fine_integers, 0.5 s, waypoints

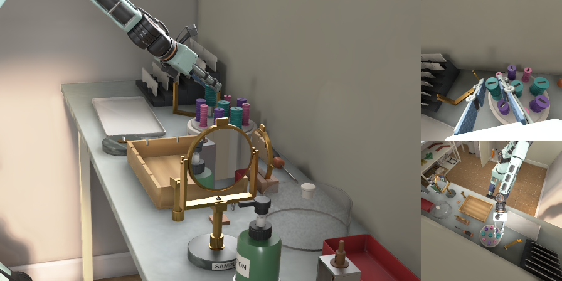R 705 276 145, 72 34 -60, 42 -91 0, 33. Base. Camera 190 -1550 678, 26 90 -35, 96 -26 3
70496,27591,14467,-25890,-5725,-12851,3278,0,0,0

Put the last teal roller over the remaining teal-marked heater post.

70496,27591,12867,-25831,-5880,-12950,2475,5,-1,-3
